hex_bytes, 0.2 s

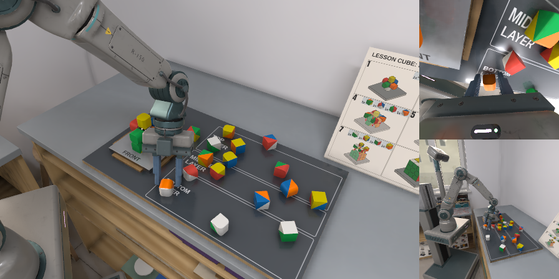R -97 540 481, -5 92 -40, 99 0 -12, 39. Camera 1351, 0 65 76, 100 -1 0

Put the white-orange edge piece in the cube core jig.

7FB7FA806800800800A65
